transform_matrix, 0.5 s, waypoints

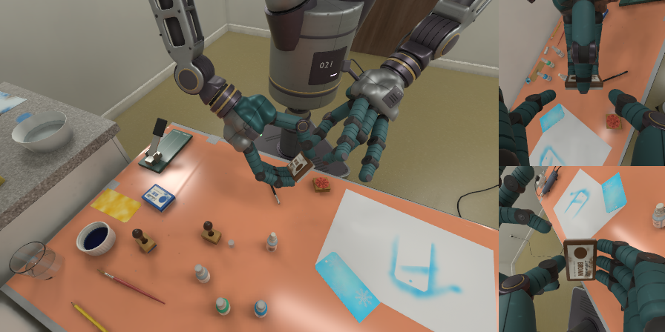R 577 -351 179, 51 59 -63, 12 -77 -63, 60, tips 0 -47 231, 37 40 234, 0 41 234, -37 41 234. L 581 -275 221, 14 -76 -64, -85 25 -47, 111, tips 0 71 232, 37 -162 209, 0 -68 234, -37 -164 206. Camera 937 -599 685, -60 19 -77, 33 94 -2
right matrix: 0.854 0.119 0.506 0.577 -0.243 -0.770 0.590 -0.351 0.460 -0.627 -0.629 0.179; gripper: 0.060; thumb: 0.000 -0.047 0.231; index: 0.037 0.040 0.234; middle: 0.000 0.041 0.234; ring: -0.037 0.041 0.234
left matrix: -0.513 -0.848 0.136 0.581 -0.607 0.246 -0.755 -0.275 0.607 -0.470 -0.641 0.221; gripper: 0.111; thumb: 0.000 0.071 0.232; index: 0.037 -0.162 0.209; middle: 0.000 -0.068 0.234; ring: -0.037 -0.164 0.206

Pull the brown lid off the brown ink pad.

right matrix: 0.854 0.120 0.507 0.577 -0.243 -0.770 0.590 -0.350 0.461 -0.627 -0.628 0.179; gripper: 0.045; thumb: 0.000 -0.020 0.223; index: 0.037 0.026 0.230; middle: 0.000 0.026 0.231; ring: -0.037 0.029 0.231
left matrix: -0.509 -0.850 0.137 0.584 -0.606 0.241 -0.758 -0.308 0.611 -0.468 -0.638 0.192; index: 0.037 -0.164 0.207; ring: -0.037 -0.165 0.206
